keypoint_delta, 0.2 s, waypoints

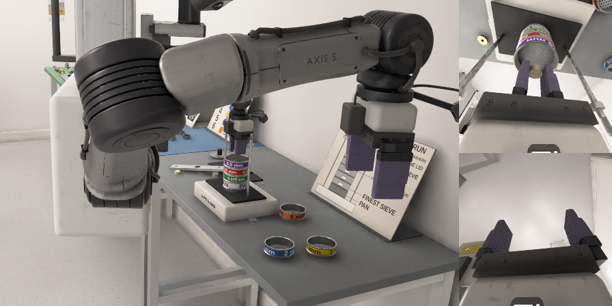R 202 238 696, 0 100 0, 11 0 -99, 94. L 55 527 1729, 0 100 0, 45 0 -89, 23. Base. Camera 721, 2 30 95, 100 -5 0

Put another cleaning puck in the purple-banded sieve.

R500500500500500500500500500 L499528500499500505504500495 B500500500
